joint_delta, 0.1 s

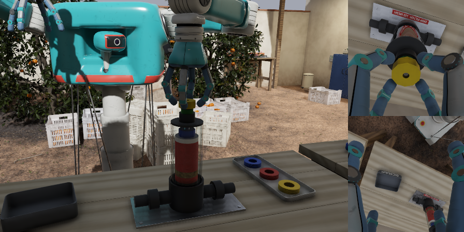R joints 100 49 -60 111 114 -102 -2, 351 -115 427, -1 0 -100, 0 100 0, 126, tips 0 -73 123, 72 0 123, 0 72 123, -72 0 123. L joints 73 55 -60 77 -93 95 -156, 547 315 261, 0 -2 -100, -98 19 0, 44, tips 0 28 123, 29 0 123, 0 -28 123, -28 0 123. Torso joints 491. Base. Camera 1150 318 386, -97 -5 -26, -5 100 0

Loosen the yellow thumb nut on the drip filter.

L500500500500500500500496t500496500i496500500m500504500r503500500 B500500500
